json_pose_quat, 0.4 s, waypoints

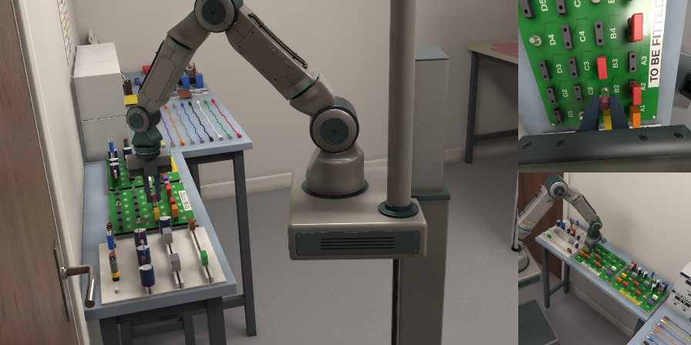R 540 -62 69, 1 0 -100, -95 -31 -1, 14. Base. Camera 104 1454 725, 9 -93 -36, -100 -7 -6
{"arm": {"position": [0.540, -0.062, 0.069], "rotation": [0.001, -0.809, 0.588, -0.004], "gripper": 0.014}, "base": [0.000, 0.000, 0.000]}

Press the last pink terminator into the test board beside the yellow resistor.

{"arm": {"position": [0.539, -0.062, 0.053], "gripper": 0.000}}
